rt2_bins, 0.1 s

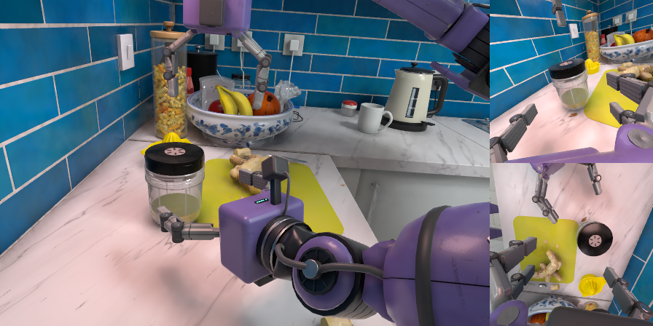R 660 51 217, 1 0 -100, 100 -7 1, 128. L 661 156 86, 61 -77 -17, -79 -62 -2, 128. Camera 605 585 338, 0 -92 -39, -100 -3 7

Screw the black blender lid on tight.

0 124 126 130 128 128 128 0 126 130 130 128 128 128 1
